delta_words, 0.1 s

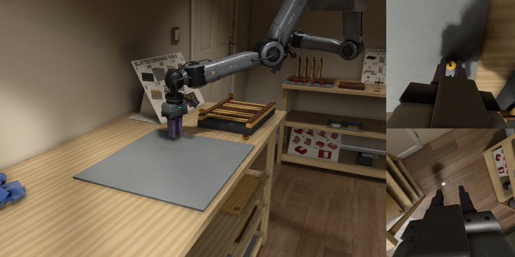R 497 325 2041, -12 94 33, 67 -18 73, 40. L -67 439 1219, 0 100 0, 65 0 76, 24. Base. Camera 469, 0 32 95, 100 0 0

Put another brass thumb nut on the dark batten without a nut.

R right 0 L up 24 close 24 B500500500
